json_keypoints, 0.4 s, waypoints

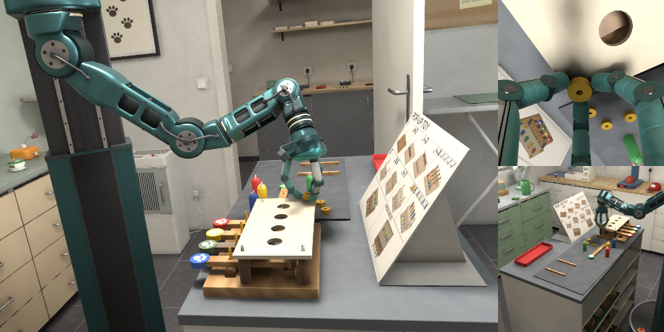R 310 486 113, -1 0 -100, -100 -2 1, 27, tips 0 -23 152, 19 11 152, -18 10 152. Base. Camera 1151 66 466, -91 30 -28, 34 94 -10
{"arm": {"points": [310.7, 485.9, 233.0, 333.2, 486.7, 112.8, 285.9, 485.8, 113.3], "thumb": [0.0, -23.4, 152.0], "index": [18.7, 10.8, 151.7], "middle": [-18.0, 10.4, 152.1]}, "base": [0.0, 0.0, 0.000]}

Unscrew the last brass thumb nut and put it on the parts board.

{"arm": {"points": [310.0, 486.1, 233.4, 325.6, 473.4, 113.5, 295.1, 498.7, 113.4], "thumb": [0.0, -19.4, 153.0], "index": [15.7, 8.8, 152.7], "middle": [-14.5, 8.6, 152.2]}}
